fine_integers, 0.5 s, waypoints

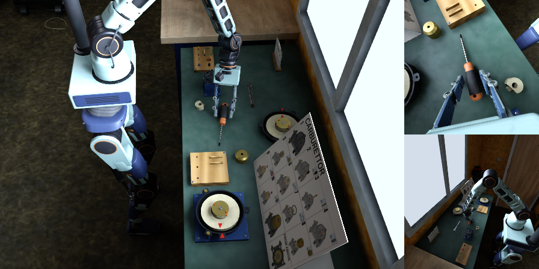R 427 -75 33, -11 -40 -91, -96 26 0, 46. Camera 252 -1069 1160, 6 62 -78, 99 -10 -1
42711,-7505,3291,16864,-22101,3671,4608

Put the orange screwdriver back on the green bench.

42712,-7504,8291,16839,-22118,3623,4614
